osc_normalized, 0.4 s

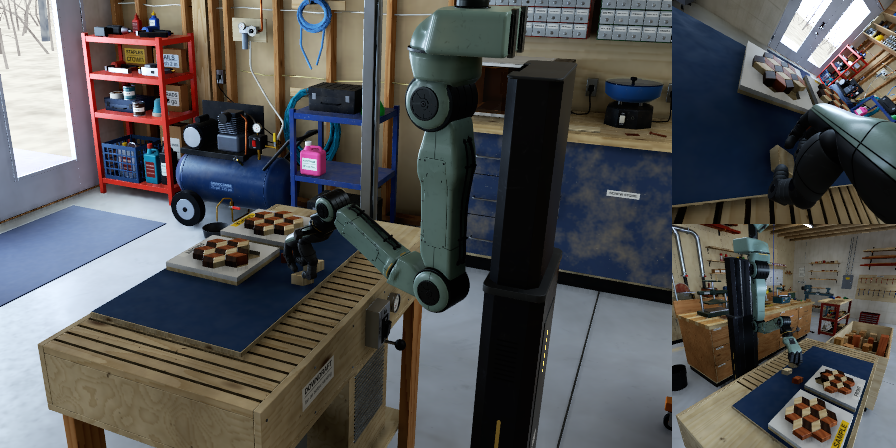R 477 -135 38, 0 0 -100, 87 -49 0, 17, tips 22 31 128, 23 82 130, 8 52 89, -13 48 80. Base. Camera -304 1361 827, 39 -85 -36, -91 -41 0

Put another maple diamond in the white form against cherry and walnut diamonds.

[0.000, 0.000, 0.000, 0.000, 0.000, 0.000, 0.81, 0.000, 0.025, 0.001, 0.003, -0.039, 0.001, 0.000, 0.000, 0.000, 0.000, 0.000, 0.000, 0.000, 0.000, 0.000]
